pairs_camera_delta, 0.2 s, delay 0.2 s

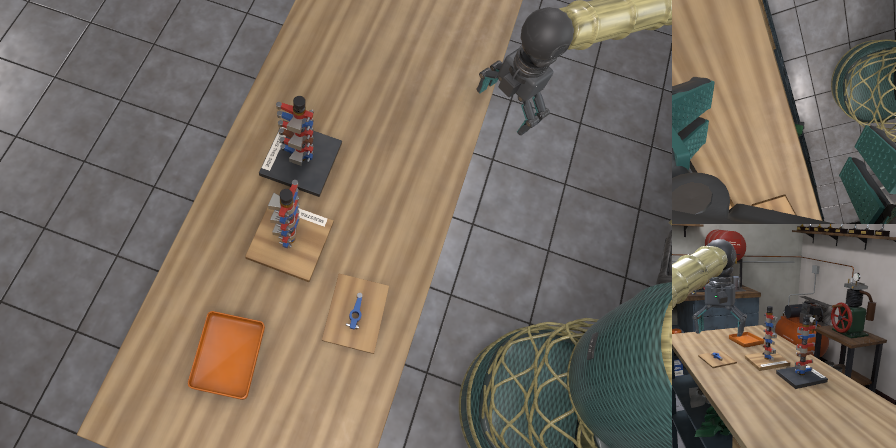R 355 -244 1271, -4 37 93, 60 75 -27, 112. Camera 1364, 4 -37 -93

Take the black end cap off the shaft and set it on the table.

position x=+1 y=+1 z=-1 rotation rx=+1.6 ry=-15.5 rz=-39.2
